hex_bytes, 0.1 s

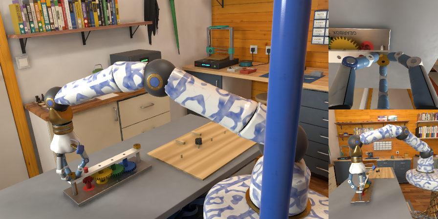R -331 480 803, -1 100 -1, -96 -1 -26, 22, tips 0 -19 145, 17 9 146, -16 9 145. Base. Camera 573, -2 33 94, 100 7 0

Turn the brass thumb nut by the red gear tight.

8048008017FB7F8ABEF3B800800800800800800800800800800800800
